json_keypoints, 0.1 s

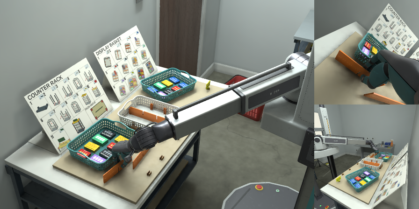R 480 707 51, 8 0 -100, 99 7 8, 11, tips 15 35 122, 24 62 123, 6 60 123, -8 31 78, -18 32 70. Base. Camera -383 1494 1139, 53 -63 -56, -76 -65 1
{"arm": {"points": [469.7, 706.0, 170.6, 464.3, 705.5, 49.7, 495.3, 707.6, 52.4], "thumb": [15.3, 34.8, 121.7], "index": [24.1, 61.8, 122.6], "middle": [6.1, 60.1, 122.7], "ring": [-8.3, 31.3, 78.3], "little": [-18.1, 32.1, 70.4]}, "base": [0.0, 0.0, 0.000]}

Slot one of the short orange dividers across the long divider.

{"arm": {"points": [469.7, 706.0, 170.7, 467.7, 705.8, 50.1, 491.9, 707.4, 52.1], "thumb": [15.3, 38.8, 121.7], "index": [24.1, 59.7, 122.6], "middle": [6.1, 55.1, 122.7], "ring": [-8.3, 31.2, 77.8], "little": [-17.5, 32.3, 70.1]}, "base": [0.0, 0.1, 0.000]}
